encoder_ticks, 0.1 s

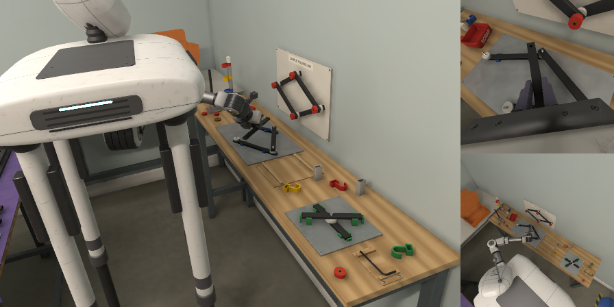R joints 13 95 95 120 134 83 -95, 479 -517 87, 50 -51 -70, -70 -72 2, 19. Torso joints 556. Base. Camera -902 -111 723, 87 -18 -47, -24 -97 -9
2197,3129,3130,3409,3575,2993,970,19,556,0,0,2048

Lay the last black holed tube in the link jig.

2184,3127,3131,3359,3569,3028,948,0,556,0,0,2048
